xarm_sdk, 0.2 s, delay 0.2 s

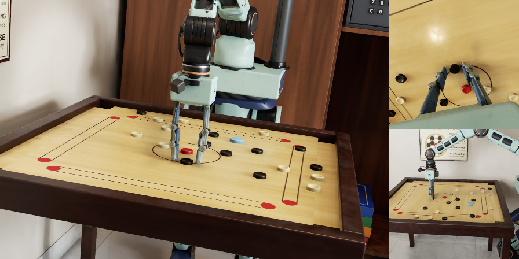R 671 9 29, 0 1 -100, 1 -100 -1, 46. Base. Camera 1981 273 428, -95 -18 -25, -22 97 11
arm.set_servo_cartesian([670.6, 8.6, 29.2, -179.6, -0.1, 0.3])
arm.set_gripper_position(282)
base.move(0.0, 0.0, 0.0)

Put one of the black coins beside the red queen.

arm.set_servo_cartesian([670.7, 8.2, 23.4, -180.1, -0.2, 0.3])
base.move(0.1, -0.1, 0.0)
